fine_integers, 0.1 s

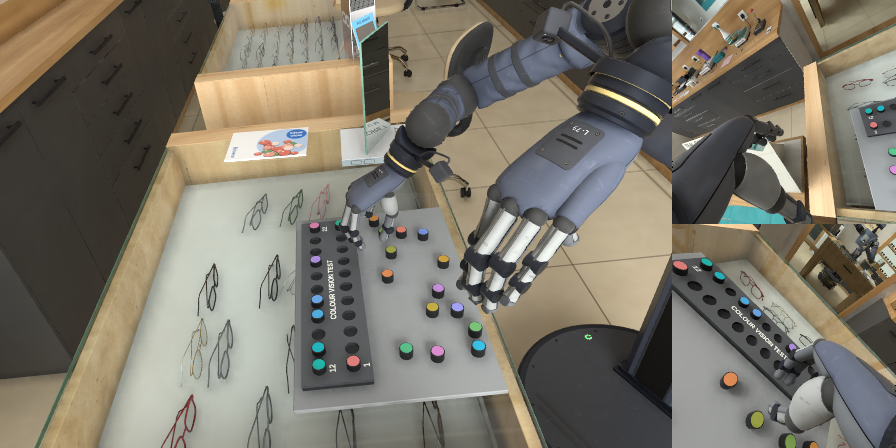R 550 -264 859, 2 0 -100, 97 -23 2, 28, tips 15 25 124, 24 68 126, 7 68 125, -10 40 65, -22 39 59. L 600 112 1116, 0 0 -100, -100 0 0, 96, tips 15 12 123, 21 -106 124, 4 -106 125, -13 -107 122, -28 -104 102. Base. Camera 886 356 1435, -32 -73 -61, -88 46 -9
54976,-26436,85902,24523,19357,257,2777,1518,2548,12422,2429,6828,12578,676,6822,12517,-987,3978,6545,-2160,3896,5926,60020,11239,111558,22214,-22190,-15,9600,1509,1199,12309,2107,-10566,12423,400,-10620,12530,-1252,-10689,12154,-2812,-10439,10221,0,0,0

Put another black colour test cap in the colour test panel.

52259,-25495,85085,24530,19430,190,2797,1521,2530,12423,2435,6802,12582,677,6818,12513,-989,3979,6505,-2150,3943,5903,60034,11223,111568,22219,-22194,-11,9600,1509,1198,12309,2107,-10566,12423,400,-10619,12530,-1252,-10689,12154,-2812,-10439,10221,6,0,0
